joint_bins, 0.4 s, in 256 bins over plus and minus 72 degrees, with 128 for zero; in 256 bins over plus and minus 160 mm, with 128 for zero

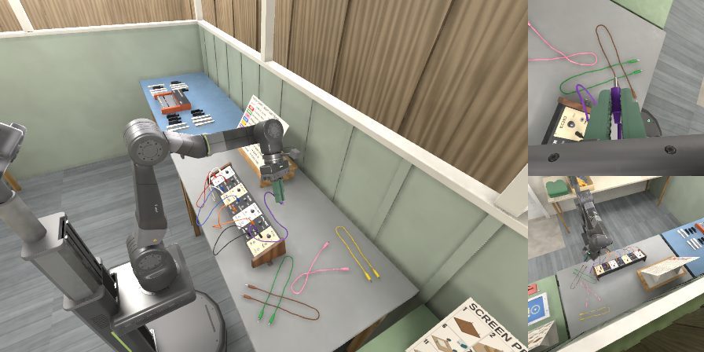R joints -3 21 73 -33 92 -117, 512 -152 393, -7 -54 -84, -85 -40 33, 9. Torso joints 461. Base. Camera 164 -660 1012, 37 66 -65, 88 -47 2

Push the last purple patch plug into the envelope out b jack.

119 112 134 148 150 111 0 128 128 128 128
